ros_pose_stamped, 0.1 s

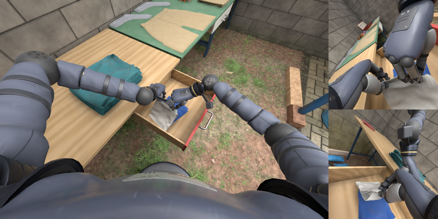R 462 -17 803, -5 23 -97, -19 95 24, 0, tips 14 39 125, 21 51 125, 7 52 127, -10 43 56, -22 42 51. L 522 59 803, 14 -4 -99, -95 27 -15, 0, tips 15 -36 125, 27 -49 125, 6 -50 126, -10 -43 56, -22 -42 51. Base. Head 5 60. Camera 117 6 1380, 50 4 -87, 9 -100 0
right_pose: {position: {x: 0.4619, y: -0.0171, z: 0.8028}, orientation: {x: 0.095, y: -0.988, z: -0.118, w: 0.012}}
right_gripper: {position: 0.0000}
right_thumb: {thumb_x: 0.0140, thumb_y: 0.0390, thumb_z: 0.1248}
right_index: {index_x: 0.0205, index_y: 0.0515, index_z: 0.1254}
right_middle: {middle_x: 0.0066, middle_y: 0.0523, middle_z: 0.1273}
right_ring: {ring_x: -0.0105, ring_y: 0.0432, ring_z: 0.0556}
right_little: {little_x: -0.0221, little_y: 0.0419, little_z: 0.0507}
left_pose: {position: {x: 0.5216, y: 0.0592, z: 0.8029}, orientation: {x: -0.602, y: 0.795, z: -0.058, w: 0.044}}
left_gripper: {position: 0.0000}
left_thumb: {thumb_x: 0.0150, thumb_y: -0.0356, thumb_z: 0.1249}
left_index: {index_x: 0.0269, index_y: -0.0486, index_z: 0.1247}
left_middle: {middle_x: 0.0058, middle_y: -0.0505, middle_z: 0.1261}
left_ring: {ring_x: -0.0102, ring_y: -0.0431, ring_z: 0.0561}
left_little: {little_x: -0.0219, little_y: -0.0417, little_z: 0.0512}
base: {forward: 0.0000, left: 0.0000, turn_left: 0.000}
head: {pan: 0.089, tilt: 1.047}

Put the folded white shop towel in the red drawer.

right_pose: {position: {x: 0.4707, y: -0.0235, z: 0.7976}, orientation: {x: 0.094, y: -0.989, z: -0.115, w: 0.011}}
right_gripper: {position: 0.0004}
right_thumb: {thumb_x: 0.0187, thumb_y: 0.0731, thumb_z: 0.1072}
right_index: {index_x: 0.0195, index_y: 0.0347, index_z: 0.1173}
right_middle: {middle_x: 0.0043, middle_y: 0.0331, middle_z: 0.1150}
right_ring: {ring_x: -0.0102, ring_y: 0.0428, ring_z: 0.0557}
right_little: {little_x: -0.0216, little_y: 0.0415, little_z: 0.0509}
left_pose: {position: {x: 0.5302, y: 0.0530, z: 0.7977}, orientation: {x: -0.602, y: 0.796, z: -0.054, w: 0.042}}
left_thumb: {thumb_x: 0.0187, thumb_y: -0.0707, thumb_z: 0.1080}
left_index: {index_x: 0.0200, index_y: -0.0363, index_z: 0.1186}
left_middle: {middle_x: 0.0047, middle_y: -0.0337, middle_z: 0.1159}
left_ring: {ring_x: -0.0104, ring_y: -0.0434, ring_z: 0.0560}
left_little: {little_x: -0.0211, little_y: -0.0408, little_z: 0.0518}
head: {pan: 0.090, tilt: 1.046}
